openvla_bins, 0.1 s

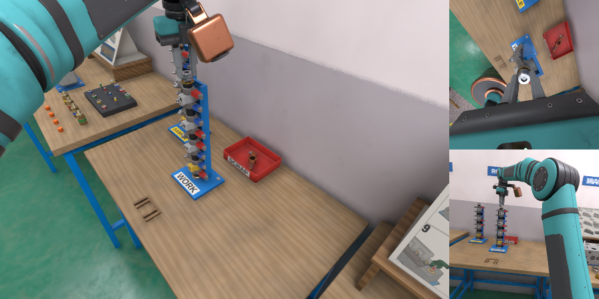R -92 -189 605, 0 75 66, 90 -28 33, 23. Base. Camera 633, 0 -76 -65

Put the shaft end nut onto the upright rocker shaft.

128 128 128 128 128 128 89 128 128 128
